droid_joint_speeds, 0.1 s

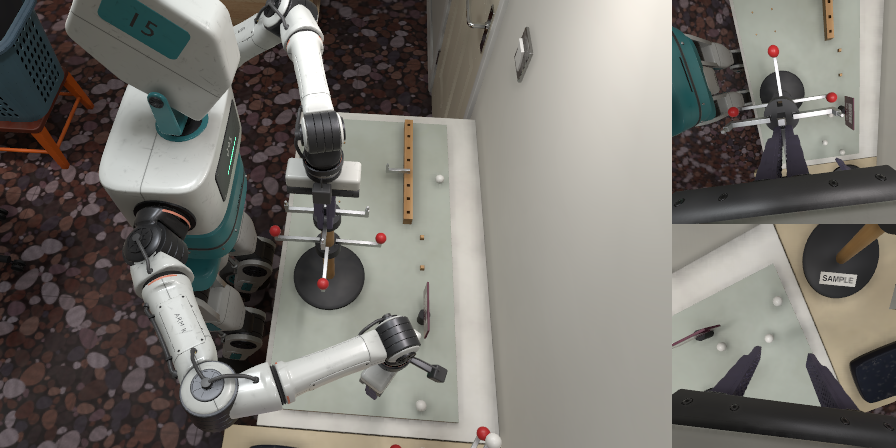R joints 109 60 -111 87 -80 86 -120, 493 -388 159, 0 0 -100, -56 -83 0, 76. L joints 133 -10 -100 70 -44 87 -14, 356 -133 344, 0 -5 -100, 100 -2 0, 7. Torso joints 380. Base. Camera 414 -648 1235, -4 50 -87, 100 6 0

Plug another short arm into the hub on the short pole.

[0.00, 0.01, 0.00, 0.01, 0.00, 0.00, 0.00, 0.41, 0.00, 0.00, 0.00, 0.01, 0.00, 0.00, 0.01, 0.77, 0.000, 0.000, 0.000, 0.00]
